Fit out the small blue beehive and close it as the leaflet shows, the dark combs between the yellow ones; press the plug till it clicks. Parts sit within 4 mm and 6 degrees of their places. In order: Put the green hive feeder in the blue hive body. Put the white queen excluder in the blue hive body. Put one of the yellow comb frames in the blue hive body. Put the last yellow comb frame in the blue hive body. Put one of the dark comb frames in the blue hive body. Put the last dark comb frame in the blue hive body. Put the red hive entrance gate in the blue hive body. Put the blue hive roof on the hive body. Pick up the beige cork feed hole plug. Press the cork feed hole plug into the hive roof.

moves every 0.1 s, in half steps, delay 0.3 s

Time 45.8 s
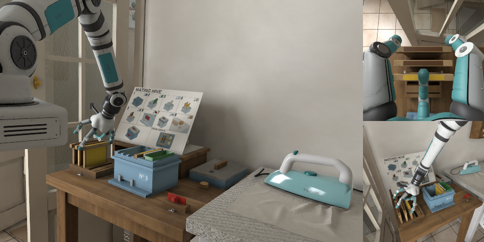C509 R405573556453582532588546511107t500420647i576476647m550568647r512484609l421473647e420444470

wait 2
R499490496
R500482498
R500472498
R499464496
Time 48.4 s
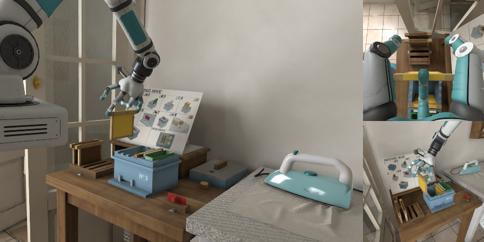C509 R439534541452581533587547510107t500420647i576476647m550567647r512484609l422473647e430423447

R517516491500502498500
R507502495
hold
R499498496
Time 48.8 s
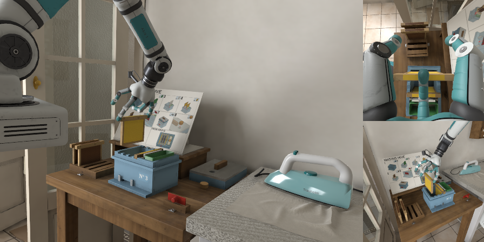C509 R449538537453581535588548507107t500420647i576476647m550567647r512484609l422473647e435425446

hold
hold
hold
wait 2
R501516494
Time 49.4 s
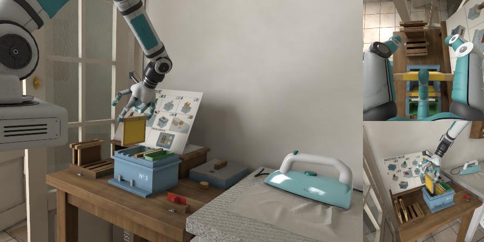C509 R450538537454582535588547506107t500420647i576476647m550567647r512484609l422473647e436425446

R501538494
R499558496
R500572498500500498500
R500580498
R500578498
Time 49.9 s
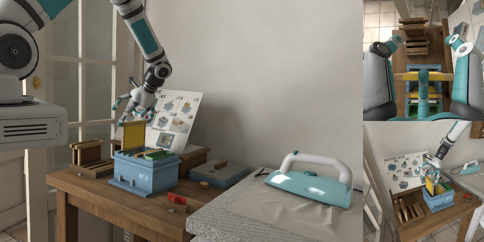C509 R450544536454582535588547506107t500420647i576476647m550567647r512484609l422473647e437426448

R499562496
R499544494
R499528496
R500516498
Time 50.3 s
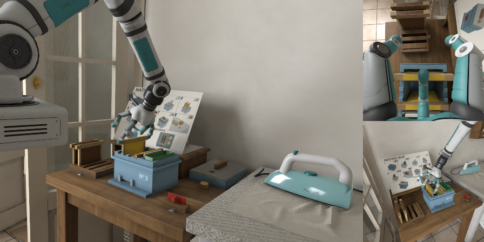C509 R450562536454582534588547506107t500420647i576476647m550567647r512484609l422473647e441435455

R500510498
R499510496
hold
hold
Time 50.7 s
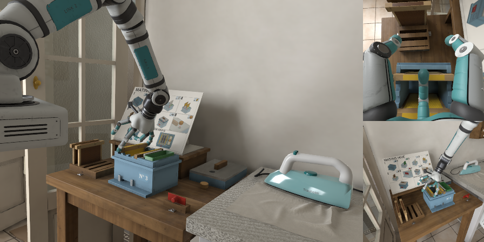C509 R450568536454582534588547506107t500420647i576476647m550567647r512484609l422473647e443439458

hold
Rm504505499l494498499
Rm505506499l492498499
Rm505507498l492497498
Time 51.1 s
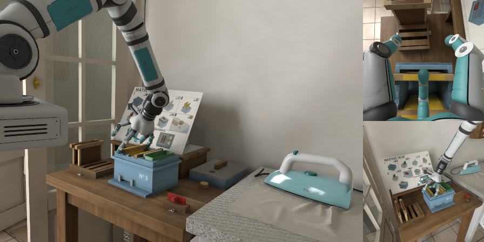C509 R450569536454582534588546506107t500420647i576476647m550567647r512484609l422473647e443440458

R500498498m505507497l492498498
Rm502505498l494499498
hold
Rm499501500
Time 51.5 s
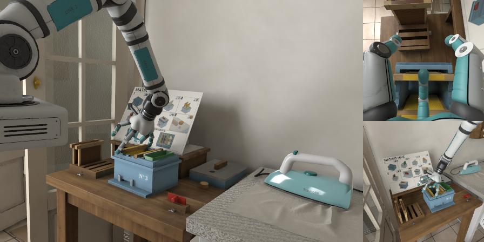C509 R450569536454582534588546506112t500420647i576476647m555573645r512484609l414471646e443440458

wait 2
R505478493
R507460491
R499456494
R484464500502496500500
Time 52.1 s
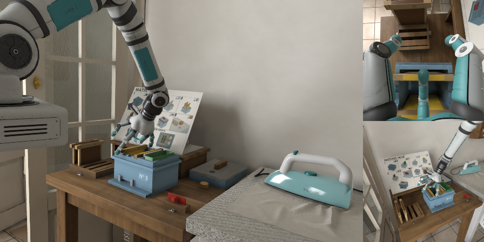C509 R450569536454582534588547506114t500420647i576476647m556577644r512484609l409470644e443440458

R456474515502494500500
R432482529500494500500
R415492537500494500500
R409496540500496500500
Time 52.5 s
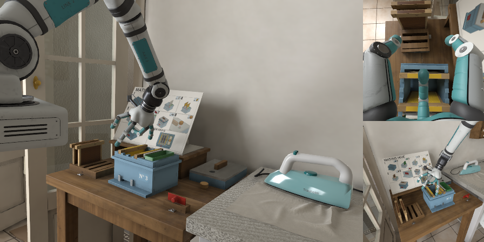C509 R448561536454582534588546508114t500420647i576476647m556577644r512484609l409470644e441435455

R407500541
R405502539500500502500
R405504539
R409508538
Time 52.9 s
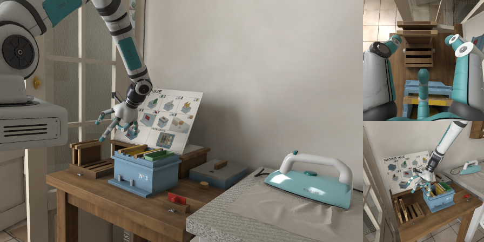C509 R429559545453582532588546511114t500420647i576476647m556577644r512484609l409470644e432434459

R417516537
R426522534
R451530522
R473536510502498500500
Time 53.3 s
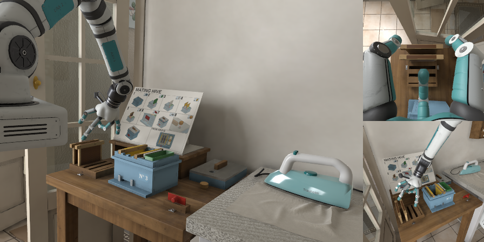C509 R408562555453582532588546511114t500420647i576476647m556577644r512484609l409470644e422436464

R487536506
R490534503
R494518501
hold
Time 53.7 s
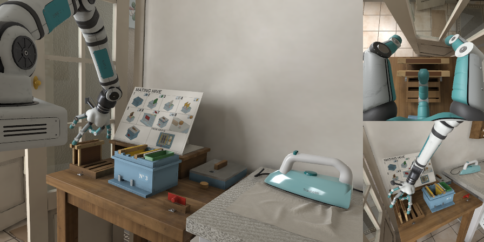C509 R399569560453582532588546512114t500420647i576476647m556577644r512484609l409470644e417442470

hold
hold
R500498498
hold
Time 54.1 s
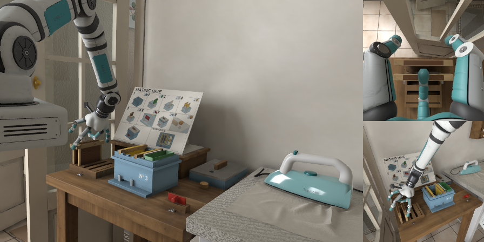C509 R397573560453582532588546512114t500420647i576476647m556577644r512484609l409470644e416446472

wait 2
Rm495494502l507502502
Rm493490504l511504504
Rm493490504l511504504
Rm493490503l510504503
Rm494492501l508503501
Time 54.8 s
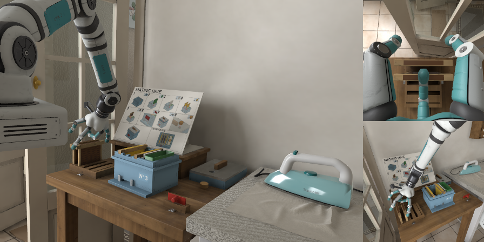C509 R397573560453582532588546512112t500420647i576476647m554574645r512484609l413471645e416446472

Rm493491502l509503501
Rm490489502l511505502
Rm487487503l515507503
Rm486486503l516509503
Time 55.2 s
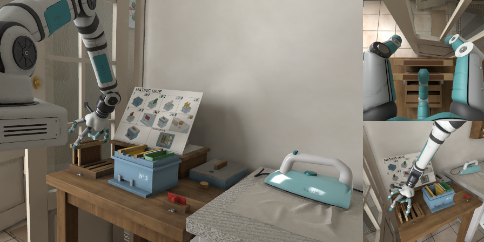C509 R397573560453582532588546512106t500420647i576476647m550567647r512484609l420473647e416446472

Rm486487503l517509503
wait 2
R500490498
R500482498
R499472496
R499464496
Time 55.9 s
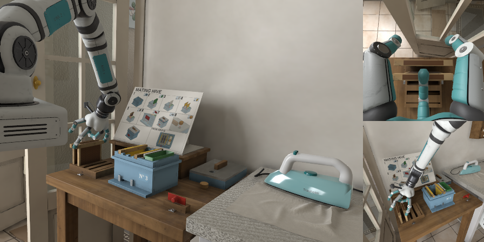C509 R397573560453582532588546512105t500420647i576476647m549566647r512484609l421473647e416446472

R500462498
R500466498
R499480496
hold
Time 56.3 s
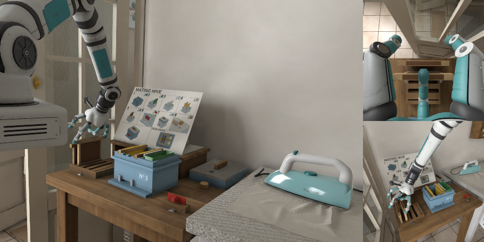C509 R397567560453582532588546512105t500420647i576476647m549566647r512484609l421473647e416442470

R502496498
hold
hold
hold
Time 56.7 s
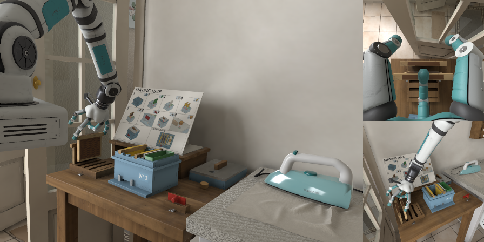C509 R397564560453582532588546512105t500420647i576476647m549566647r512484609l421473647e416440468

R499476496
R503454493502500502500
R516432487
R529416481500498500500
R546416473498496500500
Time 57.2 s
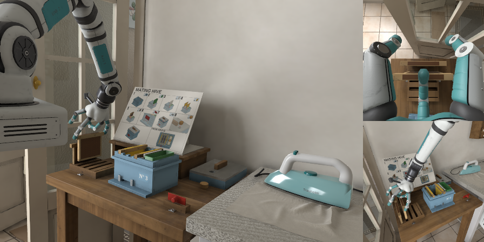C509 R398562560452582532588546512105t500420647i576476647m549566647r512484609l421473646e416439467

R564426466
R579442460498498500500
R586458454
R590470452
